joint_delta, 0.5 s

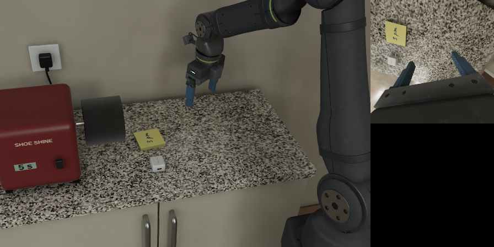R joints 72 29 92 0 52 -17, 185 -506 146, 3 -11 -99, -82 -57 4, 94. Camera 541 514 864, -23 -76 -61, -96 26 5

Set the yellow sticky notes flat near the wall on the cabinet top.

R386584455464446810500
